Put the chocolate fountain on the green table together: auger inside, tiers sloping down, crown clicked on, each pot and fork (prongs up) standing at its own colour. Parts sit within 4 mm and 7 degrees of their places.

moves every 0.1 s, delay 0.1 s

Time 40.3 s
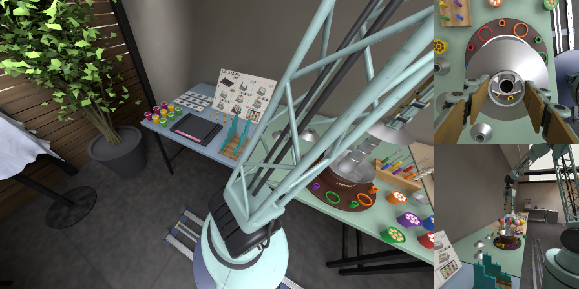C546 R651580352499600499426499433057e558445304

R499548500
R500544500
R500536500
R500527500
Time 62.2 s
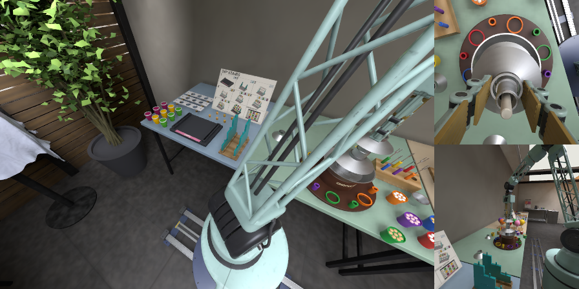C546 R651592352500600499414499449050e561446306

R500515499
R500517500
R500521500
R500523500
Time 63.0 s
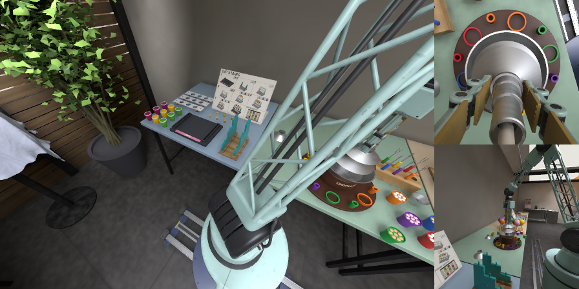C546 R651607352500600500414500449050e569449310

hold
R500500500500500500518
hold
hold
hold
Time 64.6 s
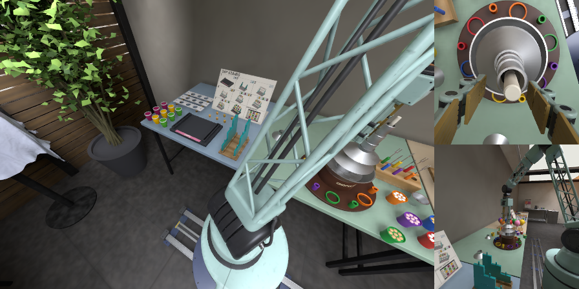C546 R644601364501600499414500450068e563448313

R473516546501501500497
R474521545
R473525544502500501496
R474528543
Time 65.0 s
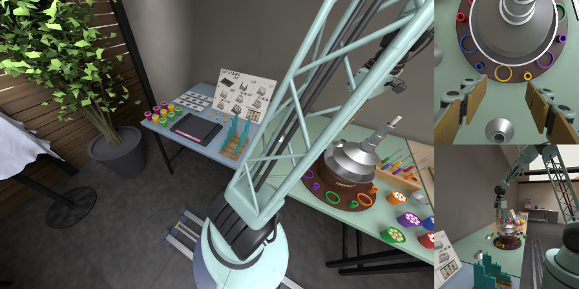C546 R634608381502600498413500451064e562450321

R475529541502501501497
R475530541
R475531541
R475532541
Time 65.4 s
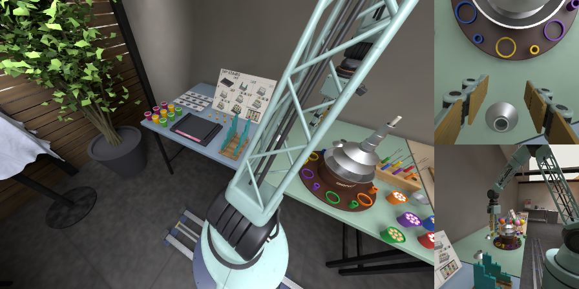C546 R624619398501600498413500451061e564454334

R476532541502501501500
R476533540
R477533539
R479534537
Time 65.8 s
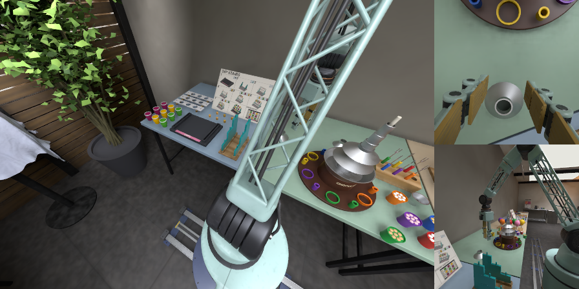C546 R612634417501600498412500452061e565463354

R480533535503501501500
R484531527
R489527519
R495520510
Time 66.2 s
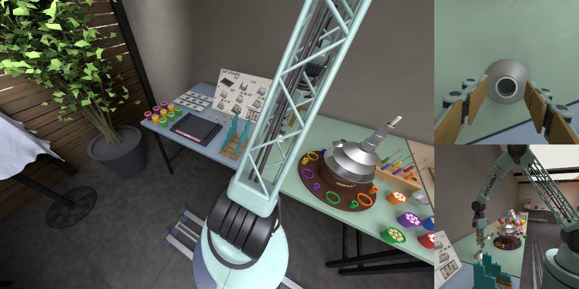C546 R606646428501600498412500453061e566469364

R498514504
R499507501
hold
hold
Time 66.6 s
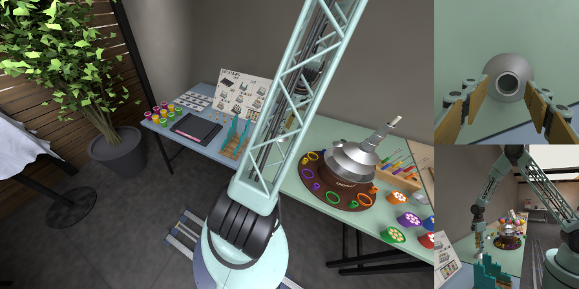C546 R605651430500600500412500453061e567473369

hold
R500504499
R499509499
R499514499
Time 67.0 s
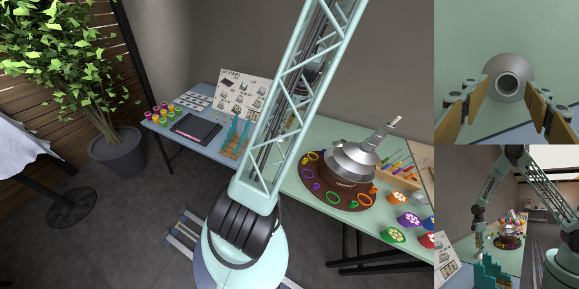C546 R605652430500600500412500453061e568473369

R499515500
R500512500
R500508500
hold
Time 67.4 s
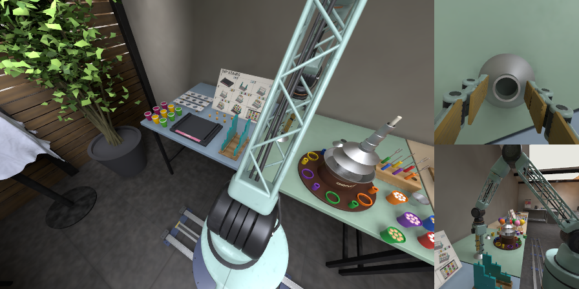C546 R604657429500600500412500453061e570476372

hold
hold
R500500500500500500473
hold
hold
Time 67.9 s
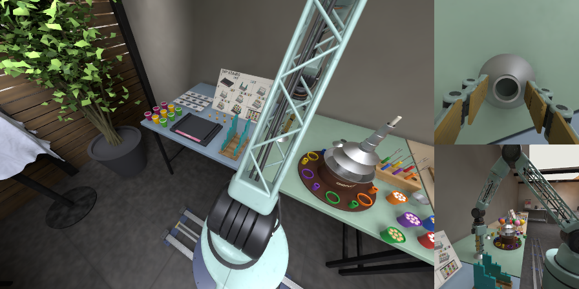C546 R604658429500600500412500453058e570476372

hold
hold
hold
hold
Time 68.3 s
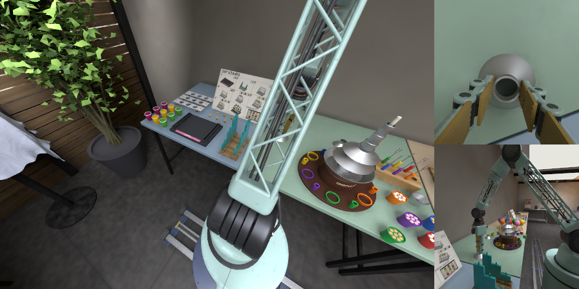C546 R604658429500600500412500453043e570476372

hold
R501491500
R502481498
R505466491500501500500
R509456484
R513449477
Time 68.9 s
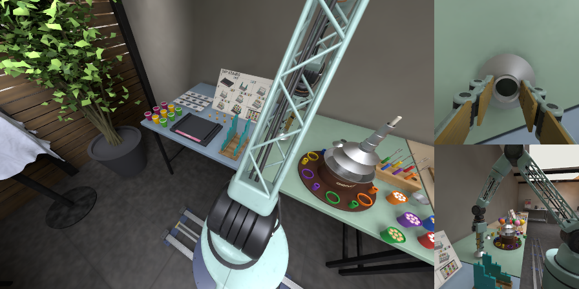C546 R605651428500600500412501453043e568472367

R516450474
R516452473498501500500
R517451473498501500500
R517451472
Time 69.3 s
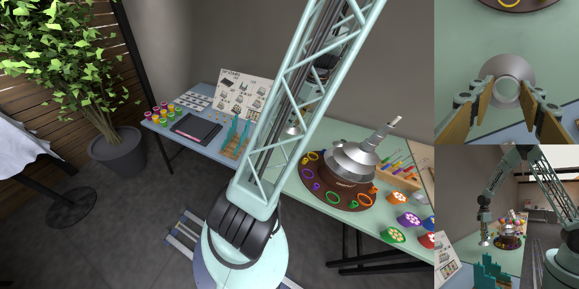C546 R612627417500600501411501454043e562458346

R517452471
R517453471498501500500
R518453471
R518452471
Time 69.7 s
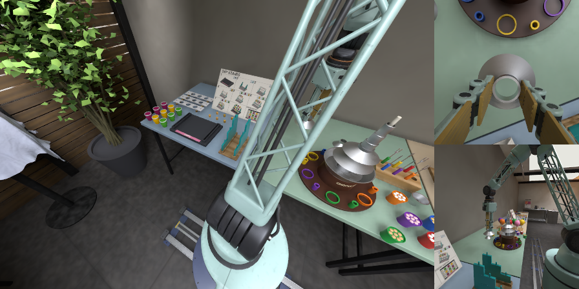C546 R619607405500600501411501455043e557451330

R518452471
R518453471498501500500
R518454470
R519454469
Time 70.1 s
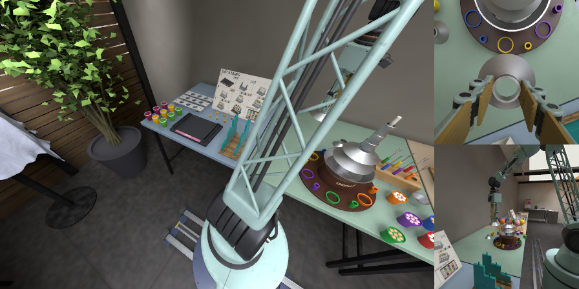C546 R626589394500600501410500456043e553447320

R519454469
R520456468499501500500
R521458466
R523461462
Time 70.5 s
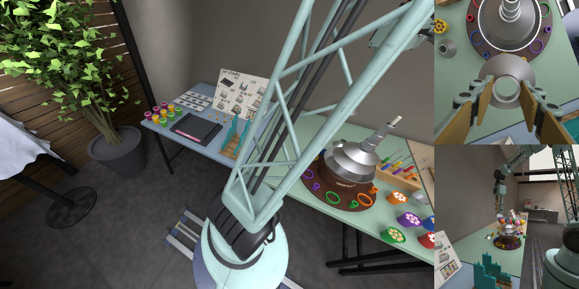C546 R634568380500600502410500457043e548443308

R525466460
R526475456498501499500
R527484456
R524495460
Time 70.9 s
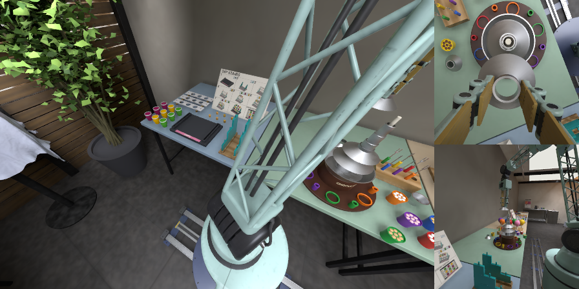C546 R644555363500600502410501457043e547442301

R519504469
R512510482497501499500
R506510492
R502507498
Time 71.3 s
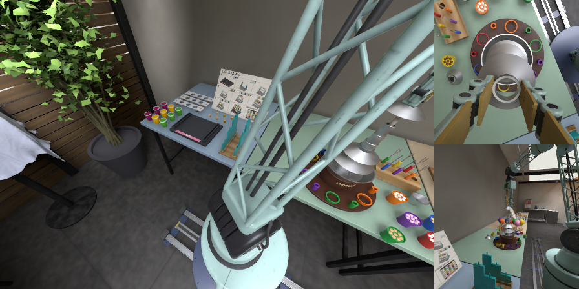C546 R651556352500600501409500458043e549442299

hold
hold
hold
R500508500
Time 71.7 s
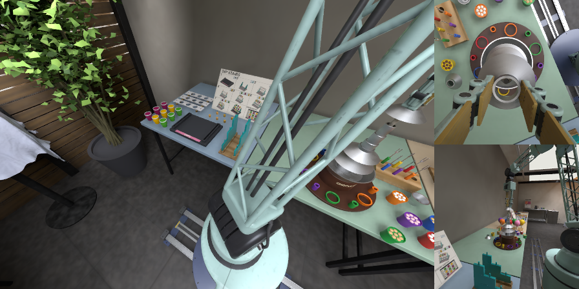C546 R651558351501600500409500458043e549442300

R500518500
R500533500
R500543500
R500546500
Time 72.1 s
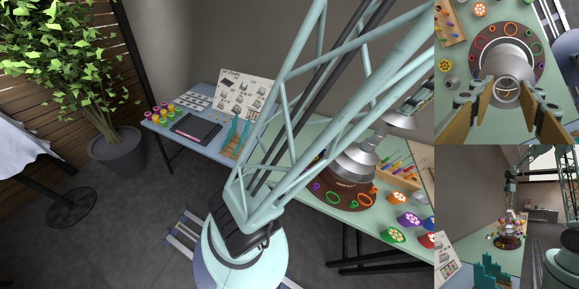C546 R651568351500600499409500458043e553443302

R500541500
R500532500
R500523500
R499516499
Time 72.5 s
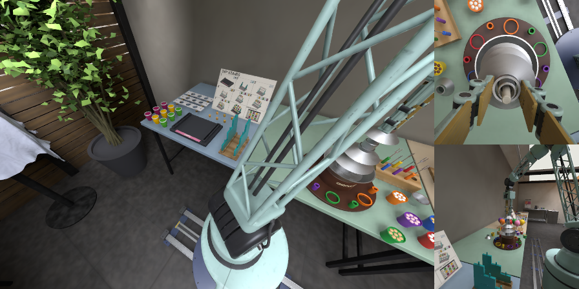C546 R651583351500600499409500458043e558445304

R499515500
R500519500
R500522500
R500519500
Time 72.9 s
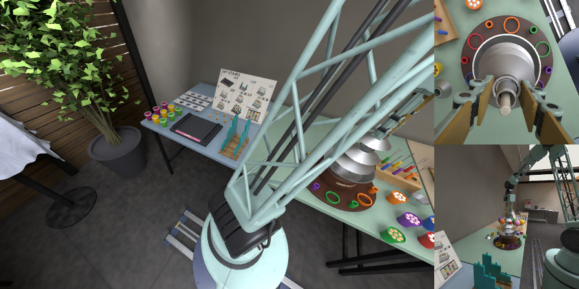C546 R651591351500600500409500458043e562446306

R500512500
R500505500
hold
hold
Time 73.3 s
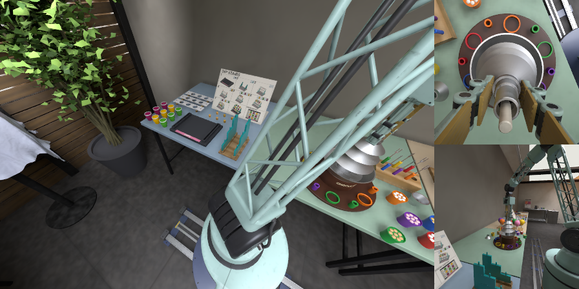C546 R651596351500600500409500458043e563447307

R500500500500500500518
hold
hold
hold
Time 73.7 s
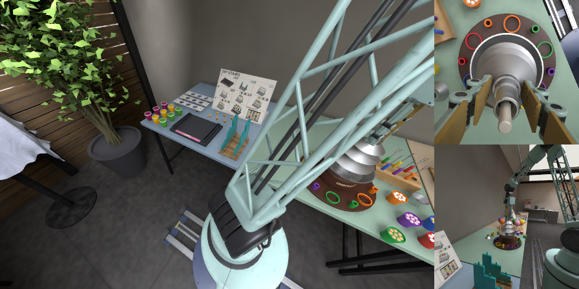C546 R651596351500600500409500458058e563447307

hold
hold
R500493500
R499485502
R495481511
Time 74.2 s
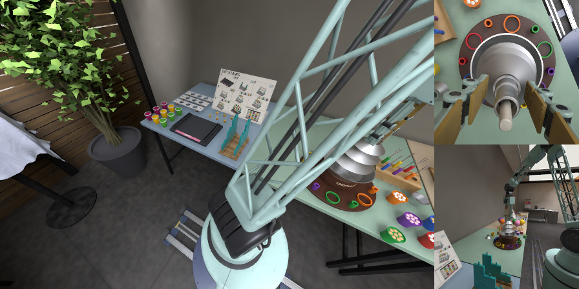C546 R651594351500600500409500458061e562447306

R492484522
R493492536
R497501546500501501500
R508511550
